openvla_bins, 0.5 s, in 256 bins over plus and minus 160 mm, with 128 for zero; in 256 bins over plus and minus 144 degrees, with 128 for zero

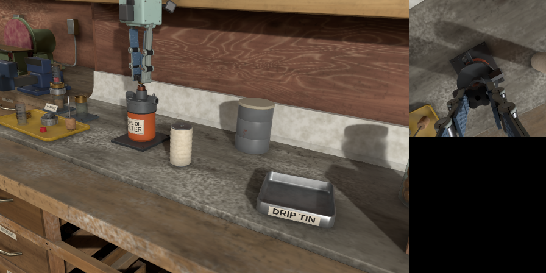R -164 -163 861, -5 94 34, 73 27 -62, 29. Base. Camera 342, 6 -94 -35

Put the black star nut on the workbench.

128 126 128 129 106 120 0 128 128 128
